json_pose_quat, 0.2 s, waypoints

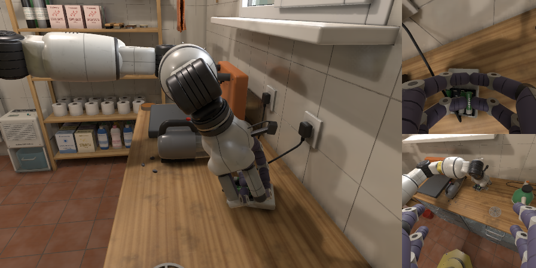R 530 66 470, 16 76 -63, 92 -34 -18, 202, tips 29 -117 235, 29 116 235, -29 116 235, -29 -116 235. L 790 569 60, 30 43 -85, 46 -85 -27, 0, tips 30 12 210, 29 -10 210, -29 -15 211, -29 16 212. Camera 977 36 476, -51 74 -43, 82 58 1
{"right": {"position": [0.530, 0.066, 0.470], "rotation": [0.308, -0.763, -0.483, -0.300], "gripper": 0.202, "thumb": [0.029, -0.117, 0.235], "index": [0.029, 0.116, 0.235], "middle": [-0.029, 0.116, 0.235], "ring": [-0.029, -0.116, 0.235]}, "left": {"position": [0.790, 0.569, 0.060], "rotation": [0.187, -0.940, -0.204, -0.198], "gripper": 0.000, "thumb": [0.030, 0.012, 0.210], "index": [0.029, -0.010, 0.210], "middle": [-0.029, -0.015, 0.211], "ring": [-0.029, 0.016, 0.212]}}

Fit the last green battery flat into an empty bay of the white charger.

{"left": {"position": [0.788, 0.568, 0.054], "rotation": [0.187, -0.940, -0.205, -0.200], "thumb": [0.030, 0.011, 0.210], "index": [0.029, -0.008, 0.209], "middle": [-0.029, -0.012, 0.209], "ring": [-0.029, 0.012, 0.210]}}
